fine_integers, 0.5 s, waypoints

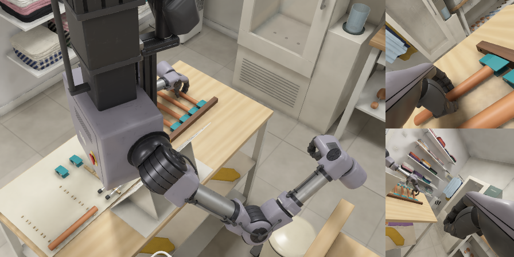R 602 -249 1143, 17 47 -87, 30 81 50, 0, tips 14 40 124, 21 50 125, 5 50 124, -12 41 60, -27 39 55. L 542 522 817, 0 -1 -100, -94 -34 0, 27, tips 15 -26 124, 22 -68 125, 5 -68 125, -12 -41 58, -27 -39 53. Base. Camera -282 -815 2231, 39 57 -73, 86 -51 5
60193,-24906,114276,5166,29025,7744,0,1420,4010,12401,2067,5023,12542,500,4962,12441,-1156,4145,6003,-2734,3862,5507,54157,52212,81669,25663,-18035,147,2749,1479,-2570,12437,2236,-6814,12538,500,-6825,12525,-1160,-4145,5798,-2748,-3907,5285,0,0,0

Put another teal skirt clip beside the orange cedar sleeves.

60192,-24906,114273,5166,29026,7744,13,1583,4378,12292,2071,4869,12440,500,4899,12462,-1156,4116,5955,-2736,3860,5514,52339,51430,87760,26289,-17174,174,2782,1488,-2547,12437,2209,-6827,12536,500,-6898,12530,-1146,-3960,6574,-2713,-3773,5916,-11,-25,1
